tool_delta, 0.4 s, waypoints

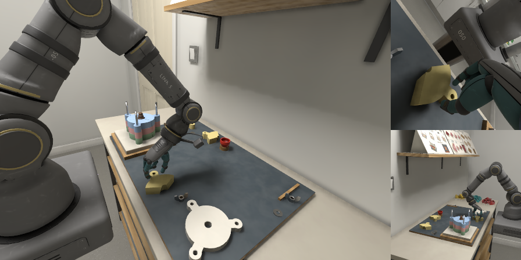R -103 362 420, -9 99 11, -79 0 -62, 21, tips 13 16 104, 13 62 106, 5 36 62. Base. Camera 409, 2 45 90, 100 -5 0

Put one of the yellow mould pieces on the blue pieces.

R501499510501500500501t500499500i500501500m499501500 B500500500
